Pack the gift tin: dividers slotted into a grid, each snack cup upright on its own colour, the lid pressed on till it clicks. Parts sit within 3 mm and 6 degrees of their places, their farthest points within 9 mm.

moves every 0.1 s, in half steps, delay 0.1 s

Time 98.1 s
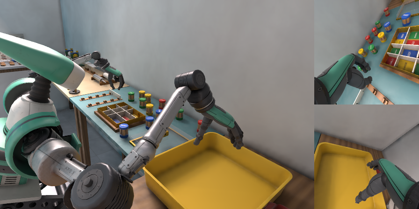C524 R552591387500600500600500508096t515488623i521606624m504606625r487607622l472604602e480587329 L443611562503600499401503486018t515470624i524437625m507437625r490460566l479461559e341590538

L482500553500464503500
L484498554502464501500
L484500554502464501500
L485502553500464503500
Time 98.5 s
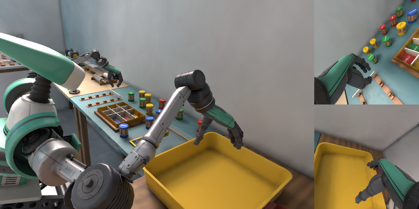C524 R552591387500600500600500508096t515488623i521606624m504606625r487607622l472604602e481587329 L440611574502600500408502460018t515470624i524437625m507437625r490460566l479461559e341590538

L484506554500466503500
L483512556500472503500
L485524547502480501500
L489540532
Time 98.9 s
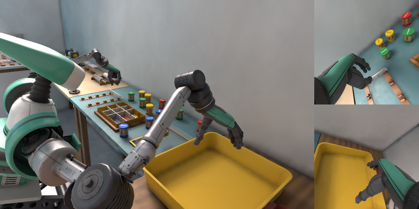C524 R552591387500600500600500508096t515488623i521606624m504606625r487607622l472604602e481587329 L436613586500600499420500440018t515470624i524437625m507437625r490460566l479461559e343590538

L493546518
L498538506
L500522500
hold
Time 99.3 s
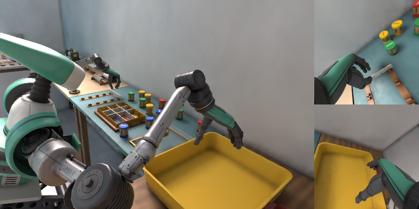C524 R552591387500600500600500508096t515488623i521606624m504606625r487607622l472604602e481587329 L435622590500600500422500438018t515470624i524437625m507437625r490460566l479461559e341592538

hold
L500500500
hold
hold
hold
